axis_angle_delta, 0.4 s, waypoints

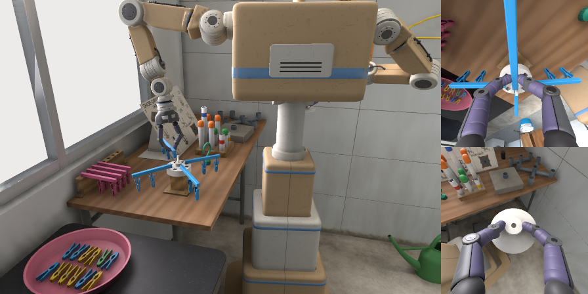R 338 -118 234, 49 58 -65, 76 -64 0, 27, tips 0 -23 146, 0 20 146. L -8 452 158, -12 -11 -99, 56 -83 2, 5, tips 0 11 145, 0 -10 146. Base. Camera -1175 173 648, 92 7 -38, 7 -100 -1

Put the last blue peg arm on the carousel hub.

right position: 0.0 -0.1 0.0; rotation: 0.96 -0.27 -0.13 0.1; gripper: 1.2; thumb: 0.0 0.7 -0.2; index: 0.0 -0.9 -0.3
left position: 0.1 -0.1 -0.6; rotation: 0.20 -0.06 -0.98 0.9; gripper: 0.0; thumb: 0.0 -3.2 -2.0; index: 0.0 4.5 -3.6
base: 0.0 0.0 0.0
